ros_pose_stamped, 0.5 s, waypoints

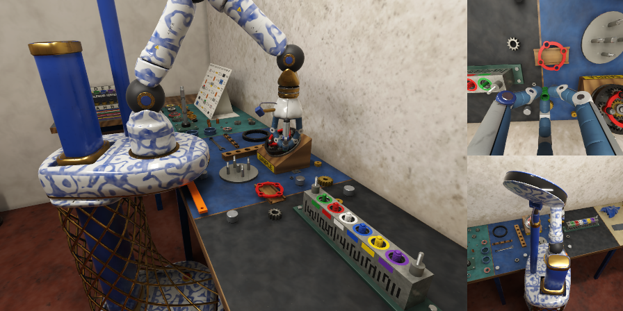R 476 -36 182, -1 0 -100, 22 98 0, 11, tips 0 -14 146, 12 7 146, -11 6 146. Base. Camera 316 -828 509, 0 91 -41, 100 -1 -4
pose: {position: {x: 0.4765, y: -0.0360, z: 0.1824}, orientation: {x: -0.110, y: -0.994, z: 0.000, w: 0.005}}
gripper: {position: 0.0108}
thumb: {thumb_x: 0.0000, thumb_y: -0.0140, thumb_z: 0.1459}
index: {index_x: 0.0119, index_y: 0.0068, index_z: 0.1459}
middle: {middle_x: -0.0110, middle_y: 0.0059, middle_z: 0.1458}
base: {forward: 0.0000, left: 0.0000, turn_left: 0.000}

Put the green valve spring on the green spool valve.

pose: {position: {x: 0.5532, y: -0.1914, z: 0.1611}, orientation: {x: -0.091, y: -0.996, z: -0.001, w: 0.002}}
gripper: {position: 0.0000}
thumb: {thumb_x: 0.0000, thumb_y: -0.0083, thumb_z: 0.1433}
index: {index_x: 0.0057, index_y: 0.0028, index_z: 0.1426}
middle: {middle_x: -0.0050, middle_y: 0.0026, middle_z: 0.1427}
base: {forward: 0.0000, left: 0.0001, turn_left: 0.000}
